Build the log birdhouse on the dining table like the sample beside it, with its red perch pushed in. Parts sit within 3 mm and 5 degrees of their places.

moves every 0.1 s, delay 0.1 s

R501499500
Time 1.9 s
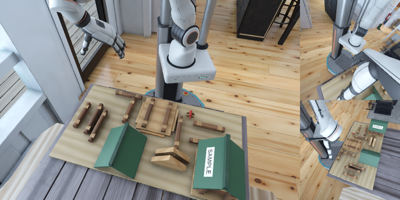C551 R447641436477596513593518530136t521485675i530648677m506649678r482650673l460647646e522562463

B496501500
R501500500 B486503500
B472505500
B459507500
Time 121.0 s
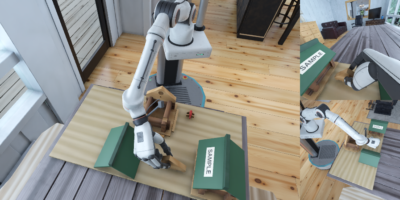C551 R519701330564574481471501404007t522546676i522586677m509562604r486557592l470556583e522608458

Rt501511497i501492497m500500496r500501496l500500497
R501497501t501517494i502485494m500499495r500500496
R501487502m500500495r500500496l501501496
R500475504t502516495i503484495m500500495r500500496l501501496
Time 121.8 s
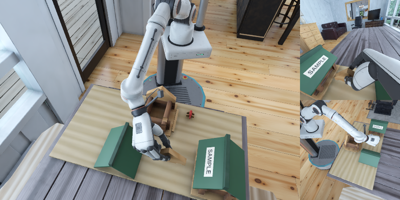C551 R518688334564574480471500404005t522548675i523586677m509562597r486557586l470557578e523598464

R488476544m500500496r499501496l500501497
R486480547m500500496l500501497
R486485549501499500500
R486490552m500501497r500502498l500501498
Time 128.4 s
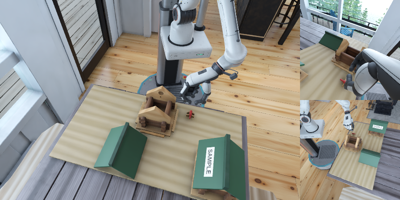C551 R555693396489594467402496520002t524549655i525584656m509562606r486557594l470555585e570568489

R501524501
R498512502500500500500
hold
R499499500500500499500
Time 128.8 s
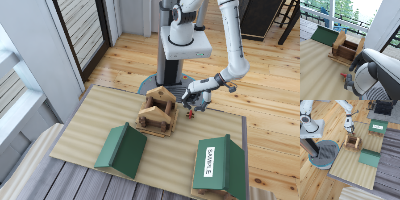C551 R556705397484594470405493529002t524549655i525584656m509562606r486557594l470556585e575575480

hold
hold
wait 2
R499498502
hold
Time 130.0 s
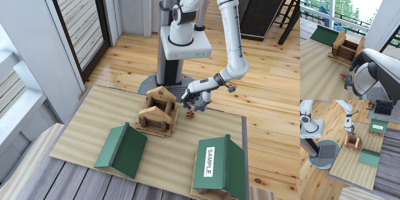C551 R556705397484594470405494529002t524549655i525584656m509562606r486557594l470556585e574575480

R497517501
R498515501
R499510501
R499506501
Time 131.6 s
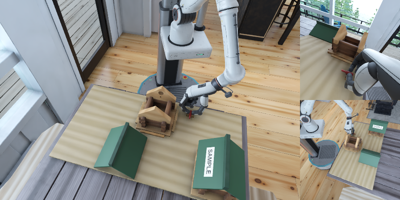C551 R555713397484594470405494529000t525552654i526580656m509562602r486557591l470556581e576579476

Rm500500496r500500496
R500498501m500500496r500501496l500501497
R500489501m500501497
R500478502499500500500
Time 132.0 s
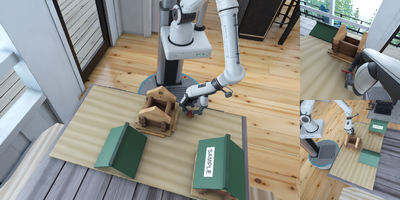C551 R555713397484594470405494529000t524552654i526580656m509562596r486557586l470557577e576579476

R497467506499500498500r499502498l500501499
R492460512499500495500
R487463518498500494500t501504499i501497499m500500499
R482469523498500494500i501496498m500501497r500501498l500500499
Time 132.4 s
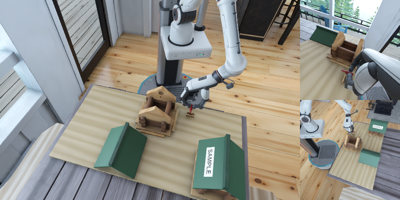C551 R554700399488594468404497529000t524552654i526580657m509563594r486559584l469558576e572571485

R478478527498500493500t501505498i501495498m500501497r500501497l500501498
R475483529498500492500i501494497m500501497l500501498
R472487532499501492500t500506497m500500498r499501498l500501498
R469490533498501492500m500500498
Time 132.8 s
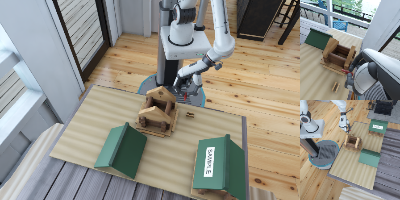C551 R546690410498593464405509528000t525552655i526580657m509564591r486560581l469559574e563560504

R466494531498500492500r500501499
R465498528498500493500i501493497r500501499
R472500517499501495500
R481501507500501497500
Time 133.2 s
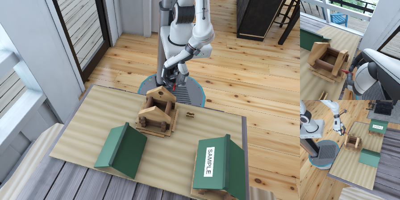C551 R533687423510591461406522528000t524552655i526580657m509564589r486561580l468559573e556556523

R491500500
Rt501505498i501495497
Rt500503499i500497498
Rt500502499m500500502r500500501l501499501
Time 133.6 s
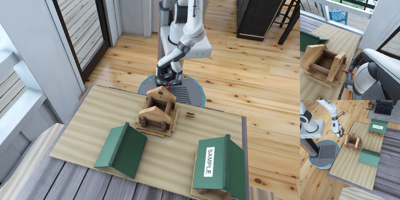C551 R528687425512591460407525528000t524552655i526580657m509564589r486561580l468559573e555556525

Rm500499503r500499502l501499502
Rr500499502
R500500500m500500502r500499502l501499502
R500501500
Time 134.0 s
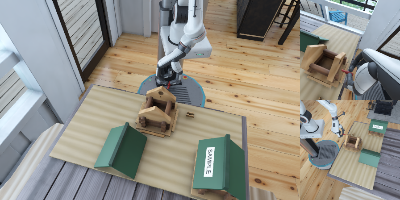C551 R528687425512591461407524528000t524552655i526580657m509563592r486560582l469558574e555556525

hold
hold
hold
R493504499
R486509498501500499500
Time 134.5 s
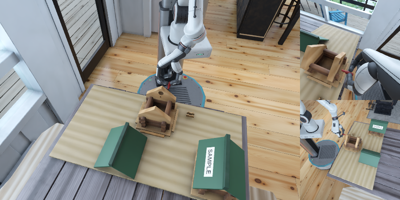C551 R528687425512591461407524528000t524552655i526580657m509563593r486559583l469558575e555556524

R484511498502500499500
R487508499t501504498i501497498
R491506498i501496498m500500499r500501499l500501499
R494503498t500503498m500500498r500501498l500501498
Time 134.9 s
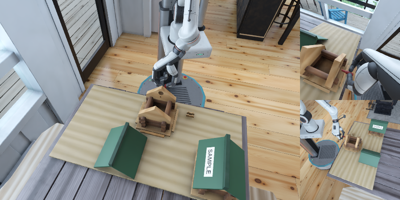C551 R522692424513592462407525529000t524552655i526580657m509563593r486559583l469558575e554556520

R497501497501500500500t500503499i500497499m500500499r500501499l501501499
R498500497m500500501l501500500
R498500496r500499501l501499501
R499499496m500500502
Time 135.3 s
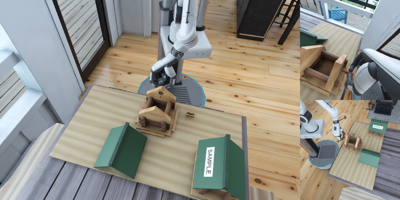C551 R520693423513592463408525529000t524552655i526580657m509563592r486560582l469559574e554557517

R499499496
R499500497
hold
hold
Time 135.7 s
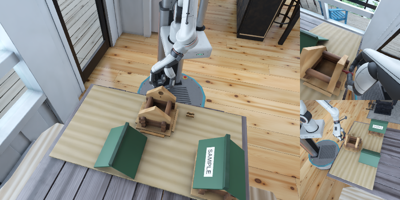C551 R520693421513592463408525529000t524552655i526580657m510563593r486559583l470558575e554557515

hold
R499499497
R498499494
R498499493
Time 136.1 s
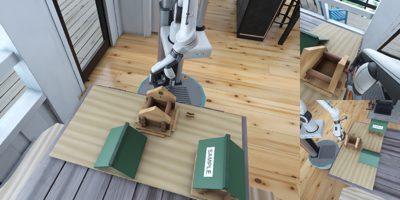C551 R520693420513592463408525529000t524552655i526580657m510563593r486559583l470558575e553557515

R498499493
R498500495
R498500497
hold
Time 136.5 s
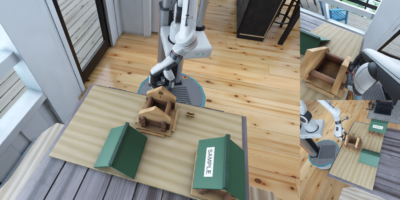C551 R519693418513592463408525529000t524552655i526580657m510563593r486559583l470558575e553558512

R500499500
hold
hold
Rt500502499i501498498l500500501
Rt500501500i500499500l500500501
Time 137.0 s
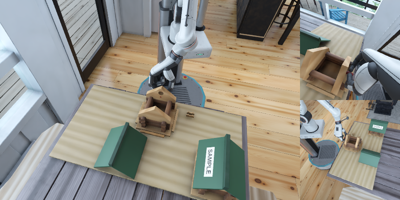C551 R519693417513592463408525529000t524552655i526580657m510563593r486559583l470558575e553558512

Rt500499500i500501500l500500499
Rt500498500l500500499
Rt500497500i500502500
Rt500496500i499505500m500500502r500499502l501500502
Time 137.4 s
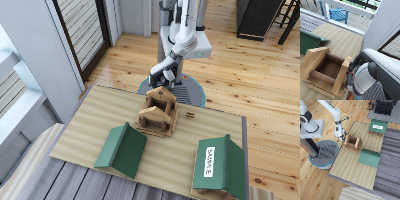C551 R519693417513592463408525529000t524551655i526581657m509563594r486559583l469558575e553558512

Rm500498505r500499503
Rt500499500m499499507l502497504
Rm499499507r500499503l501497505
Rm500500506r500500503
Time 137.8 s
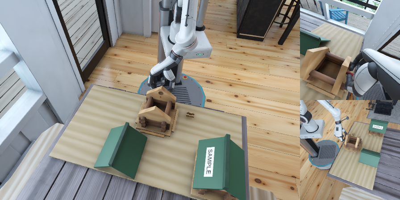C551 R519693417513592463408525529005t524548655i525586657m509561598r486558585l470557577e553558512

Rm500500503r500500503
Rm500501503r500500503l500500502
Rr500500503l500500502
R500498501r499500503l501500502
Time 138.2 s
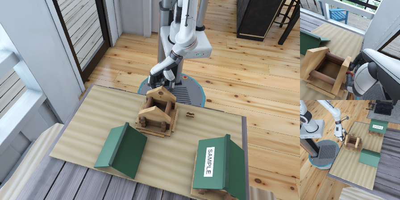C551 R519693417513592463408525529005t524548655i525587657m509561604r486558589l470554581e553558512

R500488503r499500503l501501502
R501478504500499501500
R500475503499492502500l500501501
R498478500499485503500t500497500i500502499
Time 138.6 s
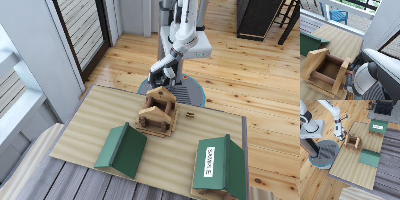C551 R519688418512592463407524528005t524548655i525587657m509562605r486558593l470555584e554557516

R495480496499482504500t500494500i499504499r500499501
R494483493499482505500
R492485490498482506500
R491487489498482506500i500501500
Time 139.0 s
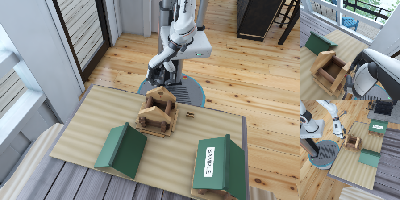C551 R517679417516593466402519505012t524543655i525590656m509562605r486557594l470555585e554556525

R492488488498483507500
R491489486498483508500
R491491485499483508500
R490491484499483508500
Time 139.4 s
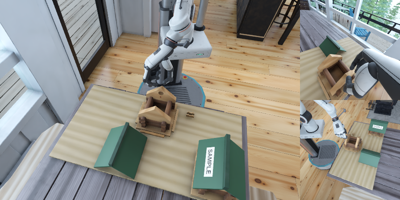C551 R513674412515594468403508478013t524542655i525591656m509562605r486557594l470555585e554556528

R490492484498483508500
R489493484498483508500
R489493483499484509500
R489493482499484509500
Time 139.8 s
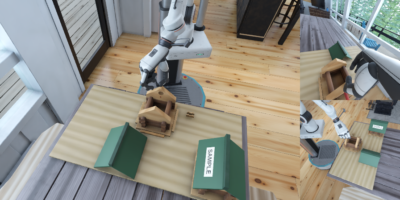C551 R509671405512595472412497453013t524542655i525591656m509562605r486557594l470555585e553556525

R489494482499483509500
R489495483498484509500
R489495482498484510500
R490495482499485509500
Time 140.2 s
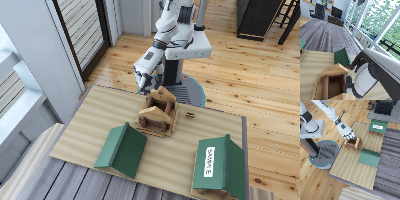C551 R503670397506596474427486433013t524542655i525591656m509562605r486557594l470555585e551556521

R492496488499489506500
R495496493499493504500
R496496495499495503500
R496495495499496503500
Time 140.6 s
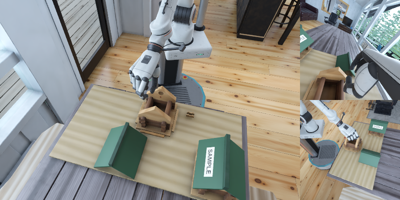C551 R500669392501597474443479421013t524542655i525591656m509562605r486557594l470555585e549557516

R497497495499496502500
R497498495500495502500
R496498494500494504500
R493497489499490507500
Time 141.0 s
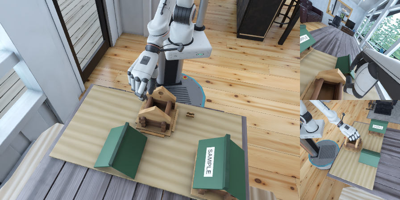C551 R498668389499596474449477417013t524542655i525591656m509562605r486557594l470555585e547558515

R490497484498486509500
R489498482498485510500
R489498482498484510500
R488498483499484510500
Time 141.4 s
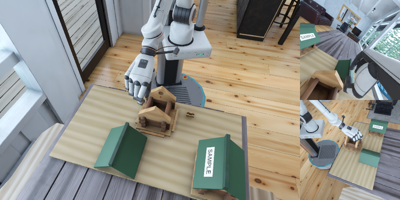C551 R494668383492596472469471410013t524542655i525591656m509562605r486557594l470555585e544559509

R488499483498484510500
R489499483498484510500
R489500483498484510500
R490500484498484510500
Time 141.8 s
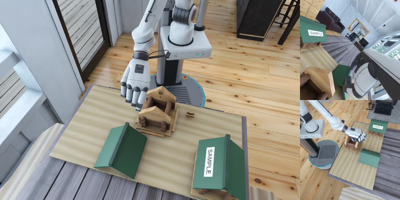C551 R488668375484594468497468405013t524542655i525591656m509562605r486557594l470555585e538562503

R490502484497484511500
R490502484497485511500
R490502485497485510500
R489502486497485510500
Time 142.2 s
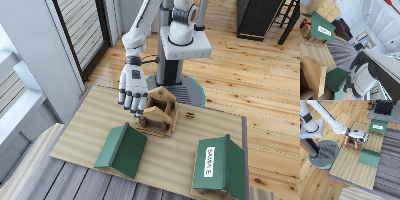C551 R484669367478590462525467409013t524542655i525591656m509562605r486557594l470555585e532567496

R490504486497485510500
R491504485497485511500
R490504486497485511500
R490504486496485511500
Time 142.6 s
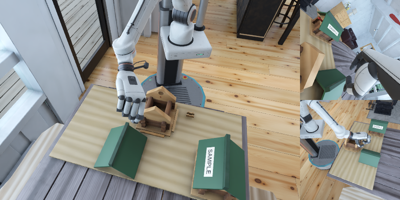C551 R479671360473584454550471418013t524542655i525591656m509562605r486557594l470555585e526572489

R491506487496485510500
R491506487496485510500
R491507488496485511500
R491508489496485511500
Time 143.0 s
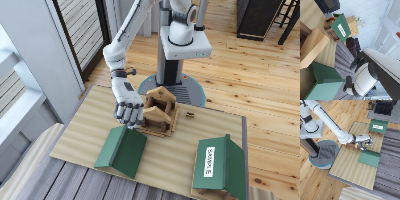C551 R474673353472578444571477434013t524542655i525591656m509562605r486557594l470555585e520580483

R492509489496486511500
R492509490495486511500
R492511490495485511500
R492514491495485511500
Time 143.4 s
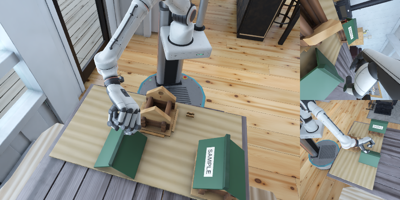C551 R470677348473569433587488452013t524542655i525591656m509562605r486557594l470555585e514588478

R494515493496487510500
R496515496497492507500
R498512498498497503500
R500507500499499501500
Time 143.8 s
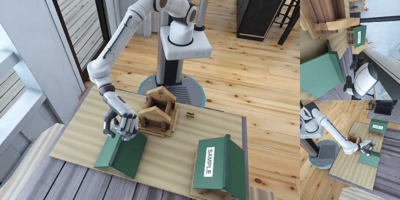C551 R467683344477562425595499470013t524542655i525591656m509562605r486557594l470555585e509598473

hold
hold
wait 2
R502498501
hold
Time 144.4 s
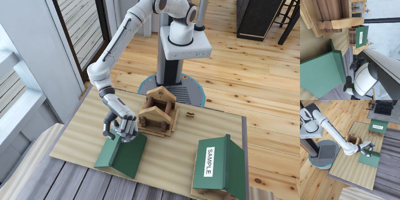C551 R467685344477561424596500471013t524542655i525591656m509562605r486557594l470555585e508599472

R502498501
hold
hold
R501506501
R501514501
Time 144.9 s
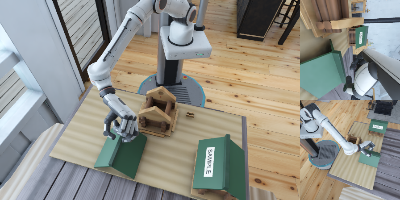C551 R467685344477561424596500471013t524542655i525591656m509562605r486557594l470555585e508599473

R501517501
R500515501t500504500i500497500
R500510501t500506500i500495500
R501506501
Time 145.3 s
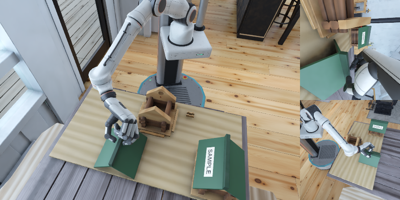C551 R467692344477561424596500471012t524543655i525590656m509562605r486557594l470555585e507602471

Ri500495500
Rt500502500i500495500
Ri500495500
Rt500498500i500495500
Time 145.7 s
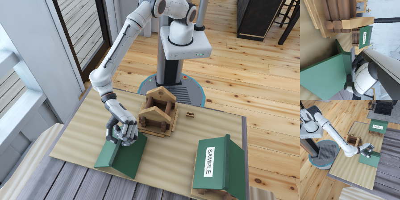C551 R467694344477561424596500471004t524548655i525585657m509562605r486557594l470555585e507603471

Rt501502498i501496498r500500499
Rt501511495i502489494m500500496r500501496l501501497
R500497501t503520490i504483489r500500496l501501496
R500488502t503521490i504482489m500500495r500500496
R501475502t502522490i503480489m500500495r500500496l501501496
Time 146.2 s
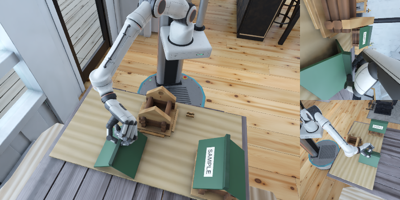C551 R467694344477561424596500471001t525549654i527581656m509562602r486557591l470556582e507603471

R502459502t501521490r500500496
R503449503t502520490m500500496r500501496l501501497
R505444506m500500496r500501496l500501497
R507446508
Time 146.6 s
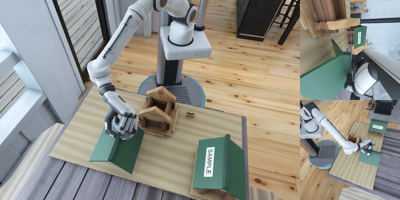C551 R468679344477561424596500471000t525551654i529581657m509562597r486557586l470557578e510595474

R510447511t503520490i501480487m500500496r500501496l500501497
R513448515m500501496l500501497
R518453521
R521459525m500502498r499502498l500501498
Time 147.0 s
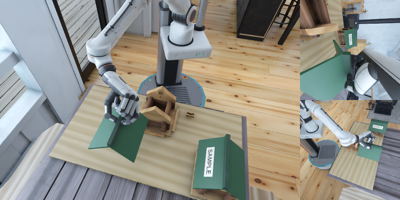C551 R472656349477561424596500471000t524550654i526582657m509562591r486558582l469559574e516583482

R524468529
R526478531
R527488531
R526495531
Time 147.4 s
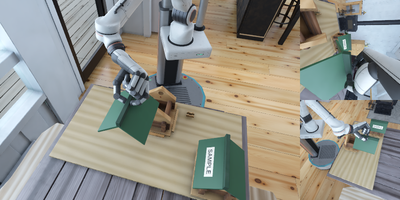C551 R482642360476561424596500470001t524550654i526582657m509564589r485560580l469560572e526570494

R525503531
R525508530
R526513531
R525516531
